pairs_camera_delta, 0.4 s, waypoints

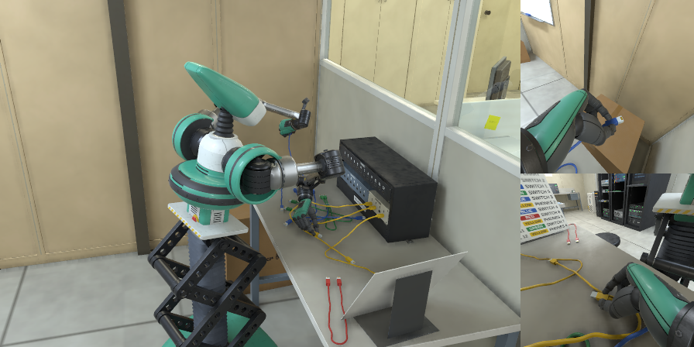R 215 231 1930, 45 89 -8, -65 27 -71, 2, tips 15 34 125, 16 56 125, 7 44 64, -10 41 57, -22 41 52. L 148 -205 2371, 25 35 90, 94 15 -31, 1, tips 16 -35 124, 16 -58 125, 7 -45 63, -10 -43 56, -22 -42 51. Base. Camera 1776, 0 -91 -41

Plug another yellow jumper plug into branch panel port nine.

R: position x=+10 y=-28 z=-18 grip=-2 thumb thumb_x=+3 thumb_y=+26 thumb_z=-10 index index_x=+5 index_y=-23 index_z=-11 middle middle_x=+0 middle_y=+1 middle_z=-2 ring ring_x=+0 ring_y=+2 ring_z=-1 little little_x=+0 little_y=+0 little_z=-1 | L: position x=+0 y=+0 z=+0 grip=-1 thumb thumb_x=+1 thumb_y=-22 thumb_z=-9 index index_x=+4 index_y=+21 index_z=-10 middle middle_x=+0 middle_y=+0 middle_z=+0 ring ring_x=+0 ring_y=+1 ring_z=+0 little little_x=+0 little_y=+0 little_z=+0 | base forward=+0 left=+0 turn_left=+0.0
